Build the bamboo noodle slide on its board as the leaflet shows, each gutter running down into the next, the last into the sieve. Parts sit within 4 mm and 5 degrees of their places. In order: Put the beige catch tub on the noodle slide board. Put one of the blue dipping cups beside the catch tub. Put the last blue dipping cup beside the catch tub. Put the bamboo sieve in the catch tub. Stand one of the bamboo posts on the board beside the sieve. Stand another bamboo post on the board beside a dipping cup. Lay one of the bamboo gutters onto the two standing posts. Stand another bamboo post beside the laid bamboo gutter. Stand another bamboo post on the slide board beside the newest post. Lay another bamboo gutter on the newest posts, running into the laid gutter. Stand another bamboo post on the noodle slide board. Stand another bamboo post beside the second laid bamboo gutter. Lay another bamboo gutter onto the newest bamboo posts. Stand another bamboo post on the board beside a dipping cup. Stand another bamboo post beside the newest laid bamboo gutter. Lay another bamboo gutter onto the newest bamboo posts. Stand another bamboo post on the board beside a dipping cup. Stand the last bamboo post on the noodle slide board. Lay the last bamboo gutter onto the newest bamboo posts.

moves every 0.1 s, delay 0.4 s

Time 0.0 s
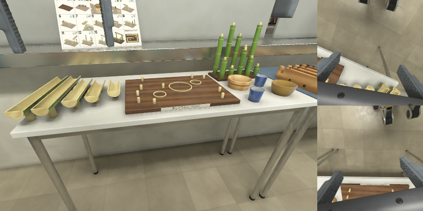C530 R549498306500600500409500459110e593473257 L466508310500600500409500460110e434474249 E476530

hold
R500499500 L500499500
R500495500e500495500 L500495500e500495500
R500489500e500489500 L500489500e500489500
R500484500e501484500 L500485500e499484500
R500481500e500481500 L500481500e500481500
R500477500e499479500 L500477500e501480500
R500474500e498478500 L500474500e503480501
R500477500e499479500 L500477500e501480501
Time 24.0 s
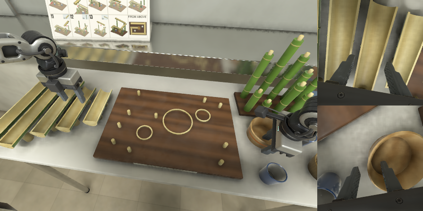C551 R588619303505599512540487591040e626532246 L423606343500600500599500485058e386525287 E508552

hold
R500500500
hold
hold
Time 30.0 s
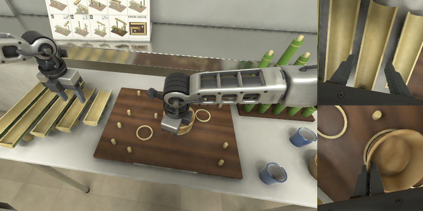C551 R514614317506599512540487591004e578542294 L423606343500600500599500485058e386525287 E508552

R500500500500500500532
hold
hold
R500498500
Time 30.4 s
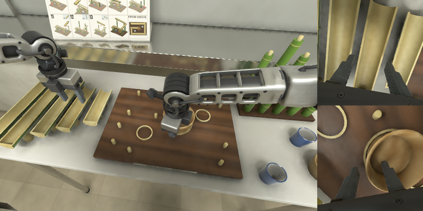C551 R514614317506599511540487591059e578542294 L423606343500600500599500485058e386525287 E508552

R500495499
R499489498
R498482498
R506477498500501500500
R521475497499502500500
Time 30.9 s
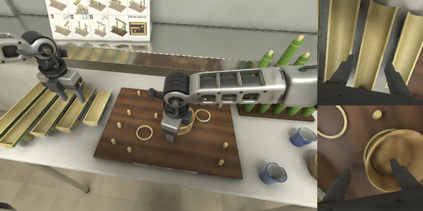C551 R514614317506599511540487591076e578541294 L423606343500600500599500485058e386525287 E508552

R535479497499502501500
R544487497499503501500
R549492497498503501500
R550493497498504501500
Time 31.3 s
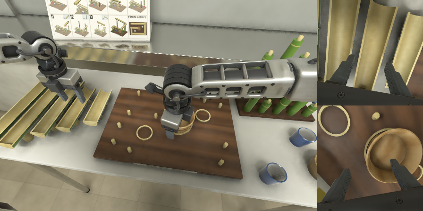C551 R516606316506599511540488591076e583536293 L423606343500600500599500485058e386525287 E508552

R551493498498504500500
R551494498498503500500
R550495497498503501500
R550495497499504501500e528491466
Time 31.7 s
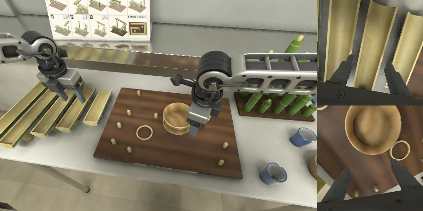C551 R535600315505600509545490589076e601533283 L423606343500600500599500485058e386525287 E508552

R550496498499504501500
R551498498498503500500
R551499497498503500500
R551500498499504501500
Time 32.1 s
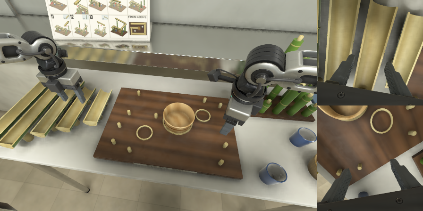C551 R558597313504600506549493587076e616529268 L423606343500600500599500485058e386525287 E508552

R551501498499504501500
R551502497499504501500
R550502497498503501500
R550502498498503500500
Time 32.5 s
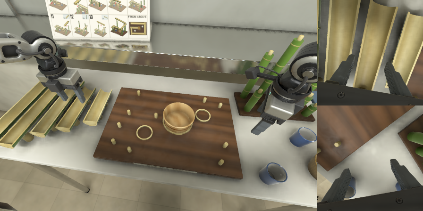C551 R583596312503600504555496584076e624528253 L423606343500600500599500485058e386525287 E508552

R550504498499504500500
R550507497499504501500
R540513498
R522521499500501500500e500500502
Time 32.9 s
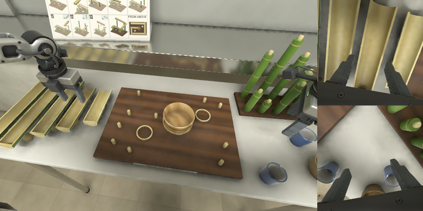C551 R603596311501600502558498581076e627528243 L423606343500600500599500485058e386525287 E508552

R509520500e499501504
R502509501
hold
hold
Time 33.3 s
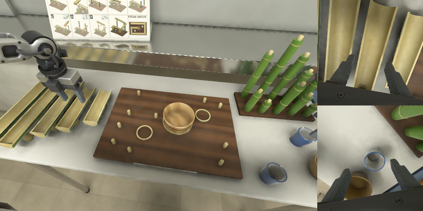C551 R621601310500600500562500579076e627528240 L423606343500600500599500485058e386525287 E508552

R500500500
R500504500
R500512499500501500500
R500518499
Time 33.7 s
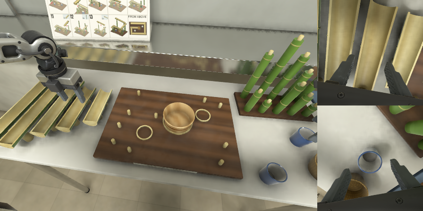C551 R623605310500600500562500578076e627529241 L423606343500600500599500485058e386525287 E508552

R500520500
R500520500
R500517500
R500511500
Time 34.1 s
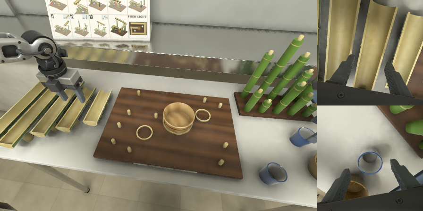C551 R623608310500600500563500578076e627530242 L423606343500600500599500485058e386525287 E508552

R500505500
hold
hold
hold
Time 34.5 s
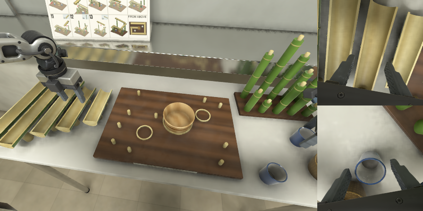C551 R623616310500600500563500578076e626532244 L423606343500600500599500485058e386525287 E508552

R500499500499500500460
R500499500499500500460
R500500501500500500460
R500500500500500500490
R500498500500500500490
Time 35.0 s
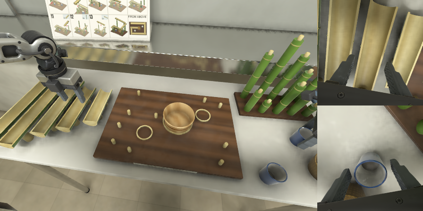C551 R623617309500600500563500578076e626532244 L423606343500600500599500485058e386525287 E508552

R500495500500500500490
R500489500
R500482500
R493478502500499500500
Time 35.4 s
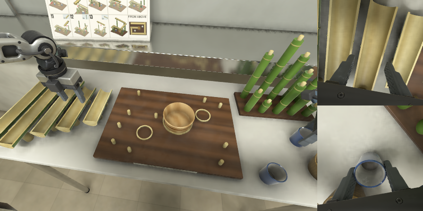C551 R623617310500600499563500578052e626532244 L423606343500600500599500485058e386525287 E508552

R479477506500498500500
R465481511500497500500
R455488514500496500500
R450494515500495500500e492499525
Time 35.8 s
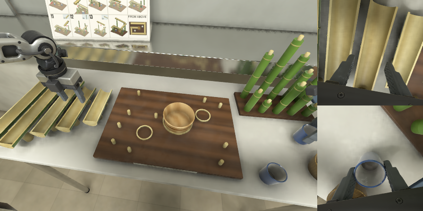C551 R621610310500600500562500578052e627530242 L423606343500600500599500485058e386525287 E508552

R449495516500495500500e490497528
R449496516500495501500
R449497516500495501500
R448499515500495500500
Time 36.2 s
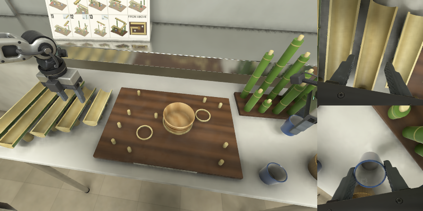C551 R603604316500600500558500582052e625530250 L423606343500600500599500485058e386525287 E508552

R448500515500495500500
R449501515500495500500
R450502516500495500500
R449504516501495501500
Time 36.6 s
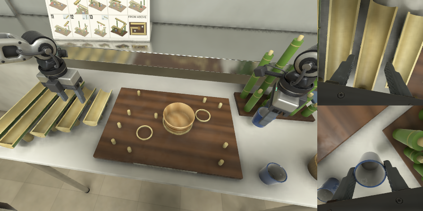C551 R580603323500600500551500586052e618531264 L423606343500600500599500485058e386525287 E508552

R449504516501495501500e466504531
R455508513500496500500e468503526
R466515510500497500500
R480516506
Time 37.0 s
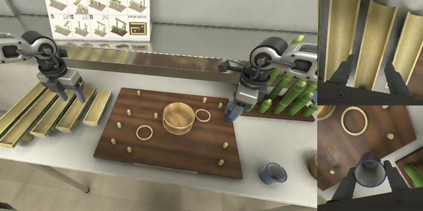C551 R558604330500600500544500590052e606533279 L423606343500600500599500485058e386525287 E508552

R493508503
hold
R500500500
hold
